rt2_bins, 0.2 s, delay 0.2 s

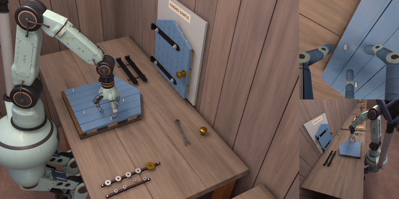R 295 -174 87, 0 -5 -100, 0 100 -5, 69, tips 0 -44 147, 36 22 146, -35 23 146. Base. Camera -29 -1202 1070, 35 68 -65, 89 -45 2

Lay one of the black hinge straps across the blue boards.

0 128 128 129 128 128 128 124 128 128 128 129 128 128 127 128 128 128 128 128
